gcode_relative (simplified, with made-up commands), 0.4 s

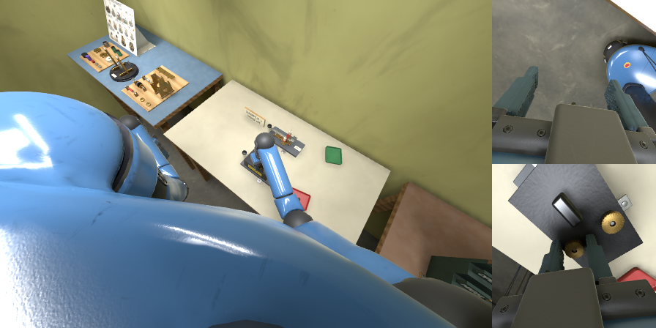R 440 89 95, 0 0 -100, 68 -74 0, 33. L 300 596 123, 0 0 -100, 0 -100 0, 94. Base. Camera 87 23 855, 40 16 -90, 38 -93 0

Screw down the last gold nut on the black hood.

T1 G91 G1 X0.3 Y0.3 Z0.3 A0.1 B0.1 C47.8 S33.4
